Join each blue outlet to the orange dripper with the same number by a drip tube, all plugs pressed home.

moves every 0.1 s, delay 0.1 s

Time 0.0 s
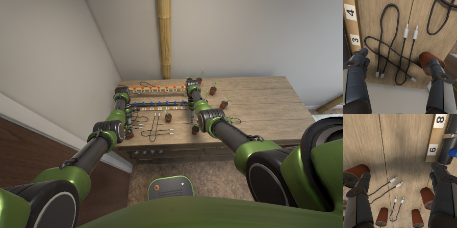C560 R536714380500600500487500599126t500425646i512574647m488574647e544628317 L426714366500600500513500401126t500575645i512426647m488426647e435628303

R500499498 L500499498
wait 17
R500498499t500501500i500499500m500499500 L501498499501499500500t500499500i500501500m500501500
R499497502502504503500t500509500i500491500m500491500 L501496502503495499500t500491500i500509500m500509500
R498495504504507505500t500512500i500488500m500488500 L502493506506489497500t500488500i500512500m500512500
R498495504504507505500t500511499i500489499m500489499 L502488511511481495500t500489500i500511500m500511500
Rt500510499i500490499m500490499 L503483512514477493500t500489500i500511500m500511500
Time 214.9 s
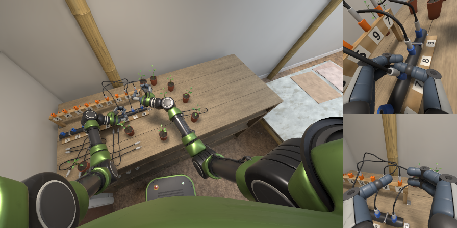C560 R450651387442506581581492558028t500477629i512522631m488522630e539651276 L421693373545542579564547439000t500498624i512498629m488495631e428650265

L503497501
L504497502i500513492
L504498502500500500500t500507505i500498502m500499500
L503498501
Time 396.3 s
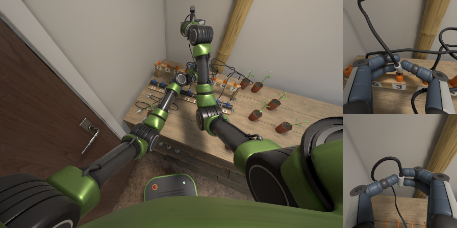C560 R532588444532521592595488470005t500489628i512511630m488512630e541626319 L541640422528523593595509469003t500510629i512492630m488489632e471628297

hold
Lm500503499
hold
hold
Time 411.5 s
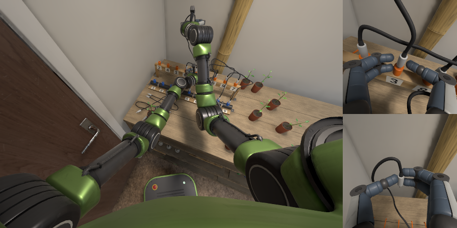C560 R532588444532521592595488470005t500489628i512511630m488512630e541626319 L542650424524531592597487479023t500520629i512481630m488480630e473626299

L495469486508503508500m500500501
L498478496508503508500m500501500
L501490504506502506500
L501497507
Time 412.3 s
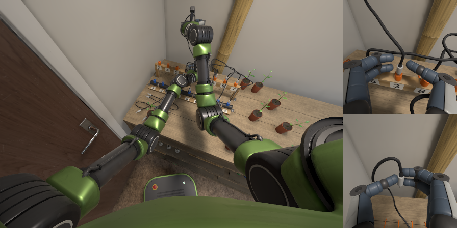C560 R532588444532521592595488470005t500489628i512511630m488512630e541626319 L541641422525524594597499474023t500520629i512481630m488480631e472629296

hold
Lt500496500i500504500m500504500
Lt500495500i500505500m500505500
Lt500495500m500505500
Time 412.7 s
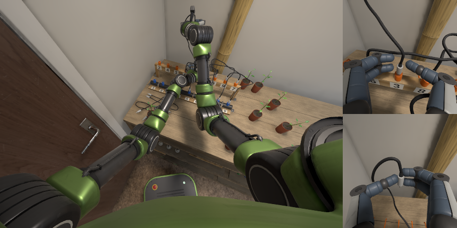C560 R532588444532521592595488470005t500489628i512511630m488512630e541626319 L541641422525524594597499474019t500519629i512482630m488482631e472628296

Lt500495500i500505500m500505500
Lt500495500i500505500m500505500
Lt500495500i500505500m500505500
Lt500501500i500505500m500501500
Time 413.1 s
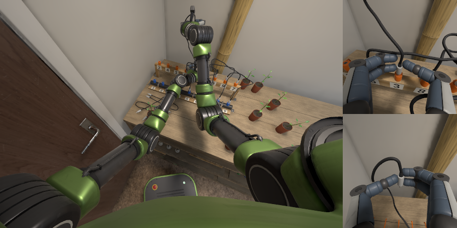C560 R532588444532521592595488470005t500489628i512511630m488512630e541626319 L541641422525524594597499474008t500513630i512488630m488487631e472628296

Lt500501500i500505500m500500499
Li500505500
Li500505500
Li500505500
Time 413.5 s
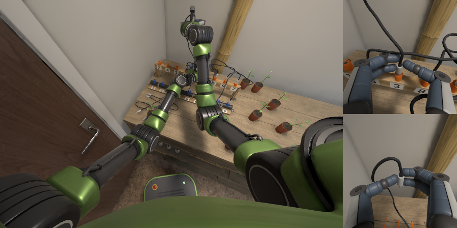C560 R532588444532521592595488470005t500489628i512511630m488512630e541626319 L541641422525524594597499474007t500514630i512493631m488487631e472628296

Li500505500
Lt500496498i500502499m500502499
Lt500491495i500505496m500506497
Lt500489493i500506495m500508496
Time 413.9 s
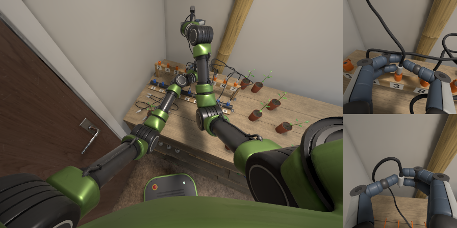C560 R532588444532521592595488470005t500489628i512511630m488512630e541626319 L541641422525524594597499474004t500513630i512496631m488488630e472628296

Li500507495
Lt500490494i500507496m500509496
Lt500488493i500507496m500511495
hold
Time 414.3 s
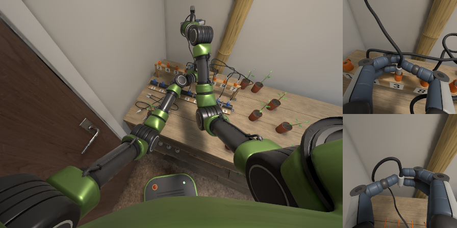C560 R532588444532521592595488470005t500489628i512511630m488512630e541626319 L541641422525524594597499474000t500510627i512500628m488488630e472628296

Lt500489493i500506496
Lm500512495
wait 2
L499504498
L500509498500501500500
L501517498499501501500t500488492i500507496m500513494
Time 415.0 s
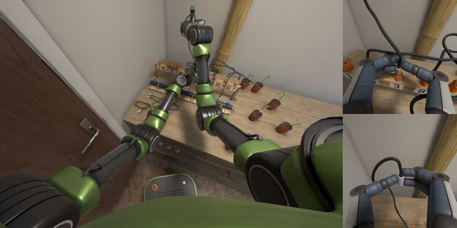C560 R532588444532521592595488470005t500489628i512511630m488512630e541626319 L541641422525524594597499474000t500509627i512501628m488488630e472628296

L502524499498501501500t500487491i500508495m500514493
L502528500497500501500t500485489i500509494m500516492
L502529500t500485489
L501524496497500501500i500508494m500517491
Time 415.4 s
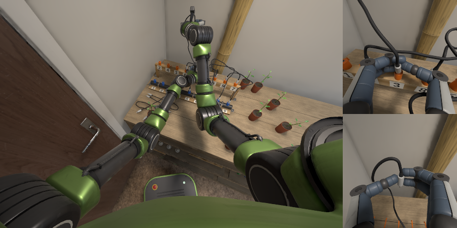C559 R532588445532521592595488470005t500489628i512511630m488512630e542626320 L542644424526525593596500474000t500508626i512503627m488487630e473627299

L500518492t500486490i500509494
L500517490498501500500
L500517492
Lm500516491
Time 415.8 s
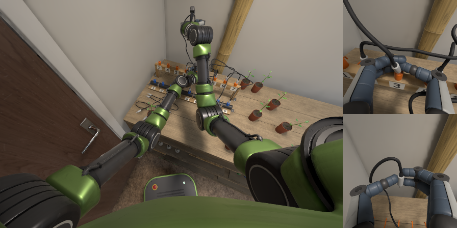C559 R532588445532521592595488470005t500489628i512511630m488512630e542626320 L542646424525526593597501474000t500506625i512503627m488489630e473626299

hold
hold
L499510492500501499500
L498504492501501498500
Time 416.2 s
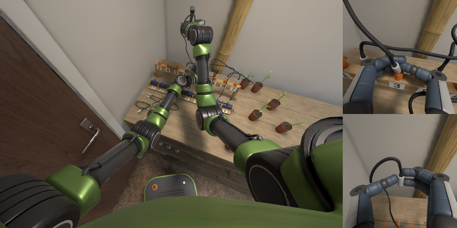C559 R532588445532521592595488470005t500489628i512511630m488512630e542626320 L542646425525526593597500474000t500505625i512503627m488489630e473626300

L497498492
L497494492501500498500
L497493492
hold
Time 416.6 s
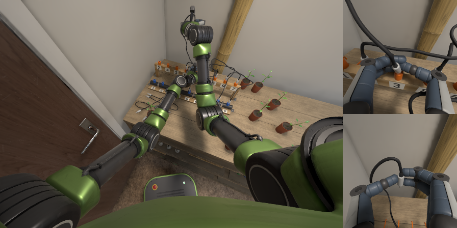C560 R532588444532522592595488470005t500489628i512511630m488512630e541626318 L541645423526525593596500473000t500506626i512503627m488489631e472627297

Lt500488491i500510494m500514491
Lt500491495i500509495m500507497
Lt500489493i500511494m500508496
hold
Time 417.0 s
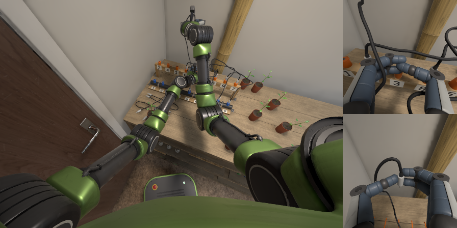C560 R532588444532521592595488470005t500489627i512511630m488512630e542626319 L541644422526524593596499473000t500502624i512503627m488498627e472629297

Lt500489492m500509495
Lt500488492
hold
Lm500509494
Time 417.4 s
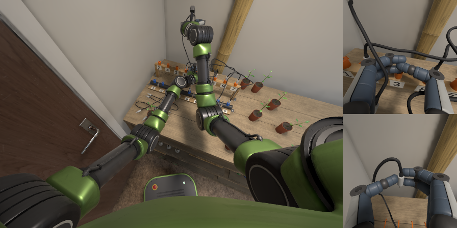C560 R532588444532521592595488470005t500489627i512511630m488512630e541626319 L541644422526525593596499474000t500502625i512503628m488499628e471628296

hold
R499499499 Lt500488491
hold
hold
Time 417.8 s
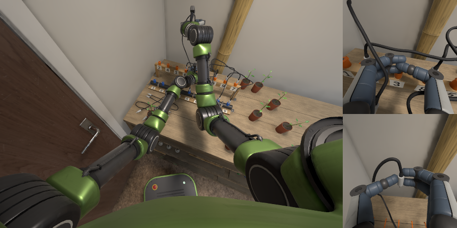C560 R532588444532521592595488470005t500489627i512511630m488512630e541626319 L541644422526524593596499473000t500501625i512503628m488499628e472628296

hold
hold
hold
hold
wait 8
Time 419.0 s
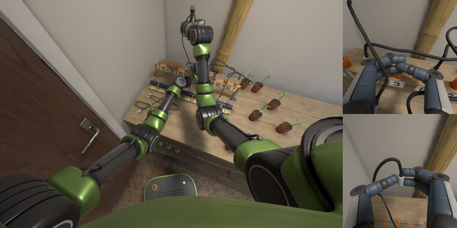C560 R532588444532521592595488470005t500489627i512511630m488512630e541626319 L541644422526524593596499474000t500501625i512503628m488499628e472628296

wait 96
R499498498
R499496497 Lt500493494i500506495m500506496
R499493496 Lt500506500i500492500m500494500
R498489494 Lt500518504i500483502m500483502
R498484492 Lt500521505i500478503m500481503
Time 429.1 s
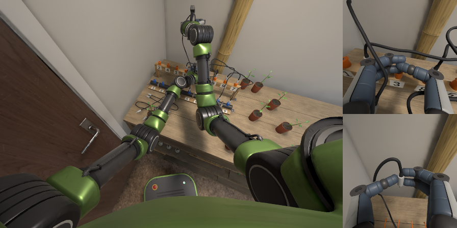C560 R532587444532521592595488470005t500489627i512511630m488512630e541626319 L541644422526524593596499474000t500502625i512501628m488497628e472628296

R497480490t500509495m500492496 Lm500486502
R497475488 Li500490501
R497470487
R497465485 L499497496i500498500
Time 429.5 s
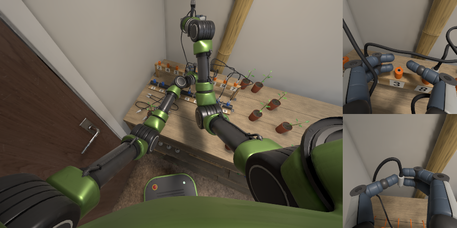C560 R531581441532521592595489470005t500489628i512511630m488512630e541624320 L541644422526524593596499474025t500522629i512480631m488480631e472628296

R497462484 L498496493
R497460483 L497494487
R497458483 L496493483500501500500
R496457483499500500500 L492488479501502499500
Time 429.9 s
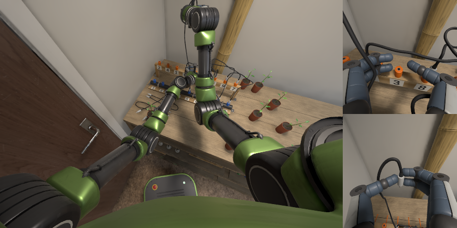C560 R530568436532521592595488470005t500489628i512511630m488512630e539620324 L541644420526525593596499473027t500523629i512479631m488479630e471630295

R494457483498499500500 L487485478501503498500
R491457484496499500500 L477482478501504498500
R488460486495499501500 L469481480501504498500
R485462488493499501500 L459481481502504498500
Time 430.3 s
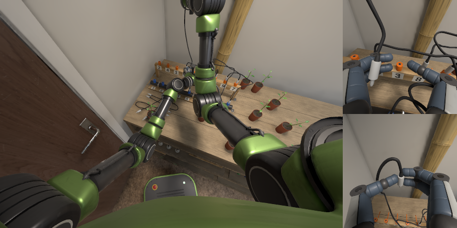C560 R529554431531523592595488471005t500489628i512511630m488512630e537612329 L537639413529524593595497470027t500523629i512479631m488479630e467636289

R483466489491498501500 L452481481502504499500
R481468490490497500500 L448482480502504500500
R480472489490497500500 L446482480502503500500
R481475488490498500500 L448483483502503500500
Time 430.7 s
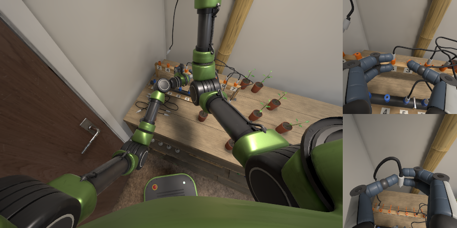C560 R523542427529533590596486475005t500489628i512511630m488512630e533598336 L521633407534522591594497466027t500523629i512479631m488479630e458642282

R482477487490498501500 L450484486503504500500
R483480487490498500500 L454487492504504500500
R485483487490498500500 L457490497504503500500
R486487487491498500500 L459494500
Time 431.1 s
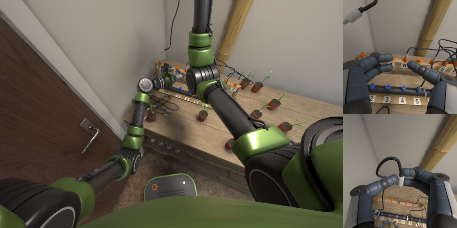C560 R517534424526544586596483479005t500489628i512511630m488512630e528586339 L504627402538519590592498461027t500523629i512479631m488479630e451646278

R487489489492498500500 L462497502501499501500
R491492492494499500500 L474500501
R496495495 L488500500500499501500
hold
